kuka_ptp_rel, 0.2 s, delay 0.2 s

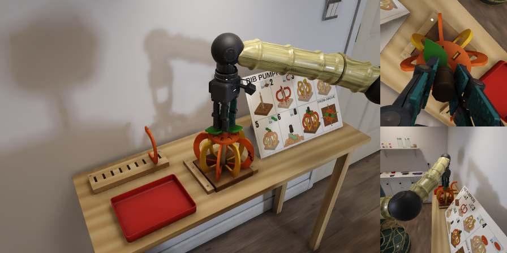R joints 105 28 97 88 103 104 -138, 777 -45 209, 0 0 -100, -33 94 0, 26. Torso joints 441. Camera 195 457 730, 69 -44 -58, -56 -83 -3

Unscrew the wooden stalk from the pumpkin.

GRIP(40.5)
